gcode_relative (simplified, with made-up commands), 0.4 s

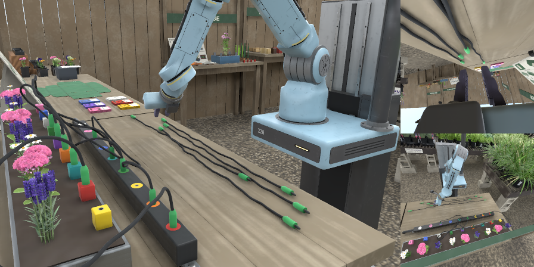R 451 -201 78, -9 -67 -73, 99 -15 1, 24. Base. Camera 886 800 352, -47 -83 -30, -87 49 0

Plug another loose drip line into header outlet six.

G91 G1 X-8.3 Y-9.7 Z-22.1 A-0.2 B0.4 C0.6 S24.1
